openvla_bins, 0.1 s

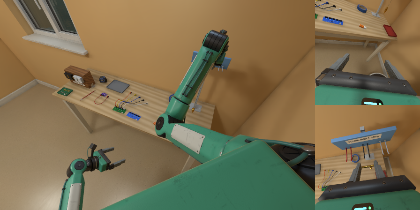R 267 -207 692, 24 13 96, 91 31 -27, 39. L -233 288 756, 65 -2 76, 72 35 -60, 110. Camera 903, 0 -66 -75

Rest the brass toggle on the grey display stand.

129 127 130 128 128 128 67 128 128 128 128 128 128 255
